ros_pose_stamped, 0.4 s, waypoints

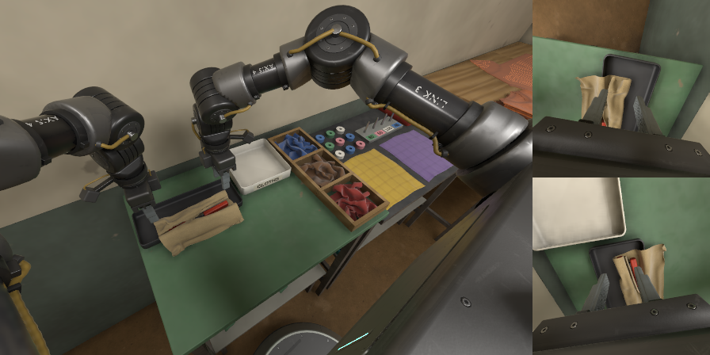R 595 -19 97, 0 0 -100, -100 5 0, 44. L 605 180 95, 0 -1 -100, 99 -14 0, 45. Base. Camera 161 175 615, 52 -43 -74, -60 -80 5
right_pose: {position: {x: 0.5948, y: -0.0191, z: 0.0972}, orientation: {x: -0.689, y: 0.725, z: 0.000, w: 0.000}}
right_gripper: {position: 0.0437}
left_pose: {position: {x: 0.6052, y: 0.1797, z: 0.0953}, orientation: {x: 0.756, y: 0.655, z: -0.002, w: 0.004}}
left_gripper: {position: 0.0448}
base: {forward: 0.0000, left: 0.0000, turn_left: 0.000}

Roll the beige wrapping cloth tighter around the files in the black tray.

right_pose: {position: {x: 0.5948, y: -0.0192, z: 0.0972}, orientation: {x: -0.689, y: 0.725, z: 0.000, w: 0.000}}
left_pose: {position: {x: 0.5958, y: 0.1824, z: 0.0708}, orientation: {x: 0.778, y: 0.628, z: 0.001, w: 0.002}}
left_gripper: {position: 0.0296}
